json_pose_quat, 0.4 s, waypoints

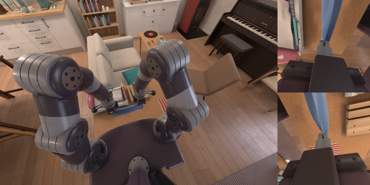R 287 -119 228, -1 -2 -100, 100 0 -1, 3. L 284 76 231, 0 2 -100, -100 -1 0, 4. Base. Camera 6 -21 870, 50 -16 -85, -30 -95 0
{"right": {"position": [0.287, -0.119, 0.228], "rotation": [0.002, 0.706, 0.708, -0.009], "gripper": 0.003}, "left": {"position": [0.284, 0.076, 0.231], "rotation": [0.008, -0.710, 0.705, 0.007], "gripper": 0.004}, "base": [0.000, 0.000, 0.000]}

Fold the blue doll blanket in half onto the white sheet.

{"right": {"position": [0.307, -0.065, 0.232], "rotation": [0.009, 0.709, 0.706, -0.004], "gripper": 0.002}, "left": {"position": [0.303, 0.129, 0.235], "rotation": [0.018, -0.709, 0.705, 0.007], "gripper": 0.006}}
